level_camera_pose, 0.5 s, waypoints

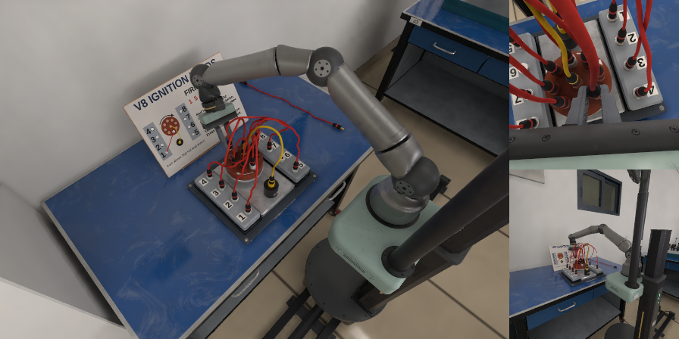R -86 785 648, 32 83 -47, -83 1 -55, 15. Base. Camera 1768, 0 82 57, 100 0 0
R478696412532583453417501445015 B500500500

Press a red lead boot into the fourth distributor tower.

R479703411532582453417501445000
